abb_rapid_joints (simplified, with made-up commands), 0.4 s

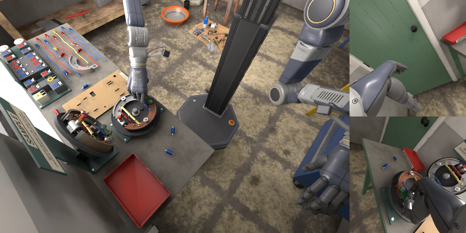R joints 69 78 -118 110 50 -32 28, 441 -195 58, 3 2 -100, 85 53 4, 4, tips 18 33 106, 18 60 108, 6 44 71, -10 40 63, -21 39 57. L joints 58 17 -12 113 39 -86 -32, 442 404 164, 29 0 -96, -96 0 -29, 96, tips 15 12 123, 21 -106 124, 4 -106 125, -13 -107 122, -28 -104 102. Torso joints 603. Base. Camera 700 138 640, -40 -27 -88, -59 81 2
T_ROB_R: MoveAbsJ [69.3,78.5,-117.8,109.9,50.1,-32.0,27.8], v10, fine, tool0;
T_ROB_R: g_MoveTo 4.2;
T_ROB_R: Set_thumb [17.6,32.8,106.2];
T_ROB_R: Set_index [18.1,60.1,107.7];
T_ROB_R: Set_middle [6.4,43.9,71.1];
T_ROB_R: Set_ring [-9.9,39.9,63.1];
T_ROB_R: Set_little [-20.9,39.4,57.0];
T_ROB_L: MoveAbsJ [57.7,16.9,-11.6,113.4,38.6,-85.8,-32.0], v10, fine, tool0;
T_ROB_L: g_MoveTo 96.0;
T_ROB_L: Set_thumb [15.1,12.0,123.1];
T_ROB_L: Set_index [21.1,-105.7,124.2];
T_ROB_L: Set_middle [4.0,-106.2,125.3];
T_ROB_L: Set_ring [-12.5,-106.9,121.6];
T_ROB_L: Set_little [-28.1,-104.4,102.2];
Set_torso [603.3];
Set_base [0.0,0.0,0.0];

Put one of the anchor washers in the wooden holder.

T_ROB_R: MoveAbsJ [69.2,79.4,-117.2,110.3,51.2,-32.2,27.7], v20, fine, tool0;
T_ROB_R: g_MoveTo 0.0;
T_ROB_R: Set_thumb [17.7,36.7,104.5];
T_ROB_R: Set_index [18.3,56.3,106.2];
T_ROB_R: Set_middle [6.4,44.0,66.1];
T_ROB_R: Set_ring [-9.8,40.8,58.2];
T_ROB_R: Set_little [-20.2,40.4,53.7];
